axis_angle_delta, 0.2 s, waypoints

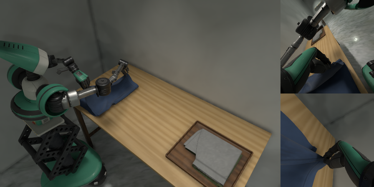R 719 -92 893, 33 -9 -94, 28 96 0, 0, tips 15 39 124, 21 52 126, 6 51 126, -13 47 122, -28 49 110. L 304 -95 1004, 0 -14 -99, -4 99 -14, 0, tips 14 -41 125, 20 -54 126, 5 -52 126, -13 -47 122, -28 -49 109. Base. Camera -225 -1156 1930, 54 51 -67, 65 -75 -5

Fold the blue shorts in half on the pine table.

right position: 0.0 0.9 -1.1; gripper: 0.1; thumb: 0.6 3.7 -2.0; index: -0.2 -2.3 -1.1; middle: -0.1 -1.1 -0.7; ring: 0.0 0.0 0.0; little: 0.0 0.0 0.0
left position: -0.1 3.4 -2.7; rotation: 0.94 -0.35 0.02 0.4; gripper: 0.1; thumb: 0.6 -3.9 -2.1; index: -0.1 2.2 -1.0; middle: 0.0 1.1 -0.6; ring: 0.0 -0.1 0.0; little: 0.0 0.0 0.0
base: 0.0 -0.1 0.0
